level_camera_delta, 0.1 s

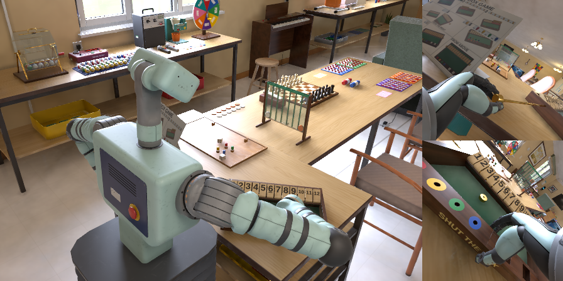R 267 942 990, 0 100 0, 16 0 99, 57, tips 13 4 104, 20 74 105, 6 74 105. L -181 929 1227, 96 22 -16, -16 0 -99, 15, tips 13 -26 104, 20 -54 105, 5 -53 105. Base. Camera 973, 1 50 87, 100 -1 0

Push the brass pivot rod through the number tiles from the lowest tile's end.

R500500500500500500486t500510500i500492500m500491500 L500500500500500500486t502483494i499510496m500507497
